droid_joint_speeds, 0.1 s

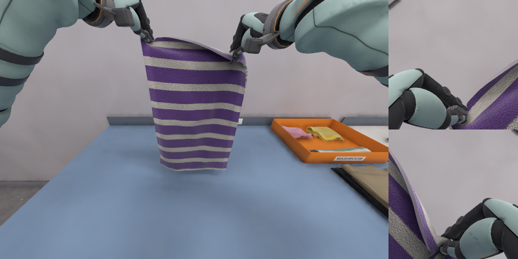R joints 114 67 -55 106 70 -76 83, 594 -104 1306, 72 19 -67, 65 17 74, 0, tips 12 33 105, 18 43 106, 2 42 105. L joints 105 57 -32 100 72 -90 72, 596 117 1337, 72 -19 -67, -65 17 -74, 0, tips 12 -36 105, 19 -41 105, 3 -41 106. Torso joints 178. Base. Head 0 20. Camera 201 2 1315, 84 0 -54, 0 -100 0

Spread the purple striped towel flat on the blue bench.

[0.02, -0.03, -0.01, -0.01, 0.00, -0.03, 0.01, 1.00, 0.000, 0.000, 0.000, 0.000, 0.000, 0.000, 0.000, 0.000, 0.000, -0.02, 0.03, 0.02, 0.01, 0.01, 0.02, -0.01, 1.00, 0.000, 0.000, 0.000, 0.000, 0.000, 0.000, 0.000, 0.000, 0.000, 0.000, 0.000, 0.000, 0.00, 0.00, 0.00]
